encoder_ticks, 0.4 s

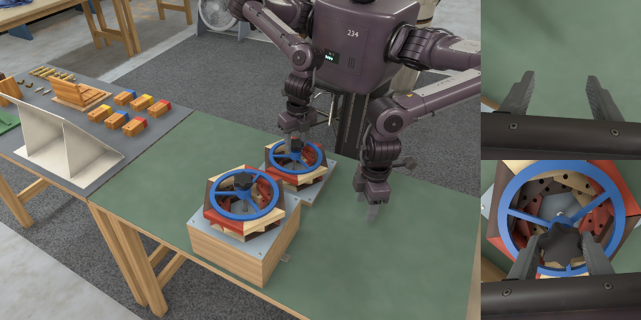R joints 114 3 -109 97 -70 22 113, 413 56 130, 0 0 -100, -95 33 0, 46. L joints 125 59 -135 106 -72 12 92, 457 339 92, 0 1 -100, 64 77 0, 60. Torso joints 711. Base. Camera 1103 593 822, -49 -58 -65, -73 68 -5
3347,2077,812,3151,1256,2296,3339,46,3468,2719,508,3251,1234,2186,3093,60,711,0,0,2048

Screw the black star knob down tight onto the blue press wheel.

3314,2082,843,3135,1215,2274,3903,37,3467,2719,508,3250,1235,2187,3092,60,711,0,0,2048
